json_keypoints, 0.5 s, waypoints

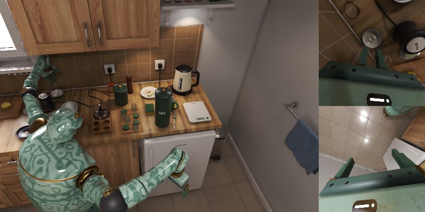R 320 -498 256, 0 0 -100, 0 100 0, 110. L 379 758 176, 11 15 -98, -98 -15 -13, 22. Base. Camera -127 -793 1215, 56 50 -67, 68 -73 2
{"right": {"points": [319.9, -497.9, 376.4, 319.9, -562.9, 256.4, 320.0, -432.9, 256.3]}, "left": {"points": [365.6, 740.5, 293.9, 358.1, 754.8, 173.1, 399.5, 761.2, 178.7]}, "base": [0.0, 0.0, 0.000]}

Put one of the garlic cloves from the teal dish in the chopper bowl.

{"right": {"points": [319.9, -497.2, 376.5, 319.9, -562.3, 256.6, 319.9, -432.3, 256.5]}, "left": {"points": [367.7, 758.4, 185.3, 367.4, 754.4, 63.5, 387.0, 791.3, 69.5]}}
